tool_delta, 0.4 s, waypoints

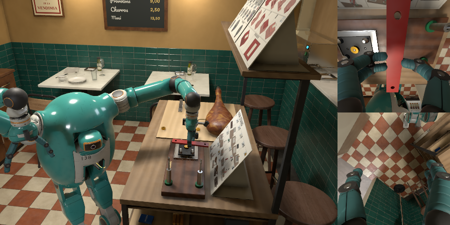R -486 573 816, 0 100 0, 73 0 68, 126, tips 0 -75 146, 12 74 147, -12 74 147. L 116 712 1167, 0 100 -1, -17 -1 -99, 25, tips 0 22 129, 12 -19 130, -12 -19 130. Base. Camera 1767, 1 42 91, 100 -1 0

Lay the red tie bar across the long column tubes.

R500500500500500500500i500500500m500500500 L506590483500500493484t500491496i500508497m500506497 B500500500
